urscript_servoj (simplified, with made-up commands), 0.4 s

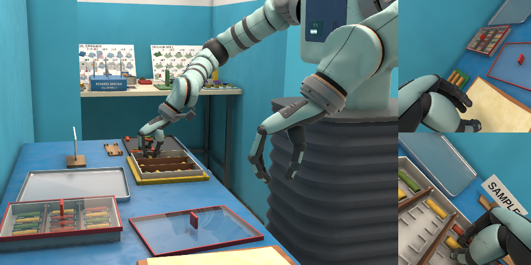R joints 41 50 -68 102 38 -70 97, 469 -199 823, 0 0 -100, 100 -3 0, 2, tips 13 28 105, 13 49 106, 6 37 61. L joints 14 103 -41 117 71 -27 42, 387 430 964, 0 0 -100, -98 17 0, 22, tips 13 -22 105, 17 -56 105, 3 -57 105. Torso joints 325. Base. Camera 673 1021 1166, -26 -94 -22, -96 26 2
right: servoj([0.7189, 0.8767, -1.1829, 1.7742, 0.6584, -1.2296, 1.6890])
right: rq_move(248)
right: set_thumb([0.013, 0.028, 0.105])
right: set_index([0.013, 0.049, 0.106])
right: set_middle([0.006, 0.037, 0.061])
left: servoj([0.2442, 1.7926, -0.7216, 2.0375, 1.2371, -0.4633, 0.7276])
left: rq_move(187)
left: set_thumb([0.013, -0.022, 0.105])
left: set_index([0.017, -0.056, 0.105])
left: set_middle([0.003, -0.057, 0.105])
set_torso([0.325])
set_base([0.000, 0.000, 0.0000])

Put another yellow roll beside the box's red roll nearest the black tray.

right: servoj([0.7155, 0.8675, -1.1824, 1.7605, 0.6519, -1.2289, 1.6939])
right: rq_move(251)
right: set_thumb([0.012, 0.028, 0.105])
right: set_index([0.013, 0.048, 0.106])
right: set_middle([0.006, 0.037, 0.062])
left: rq_move(185)
left: set_index([0.017, -0.056, 0.106])
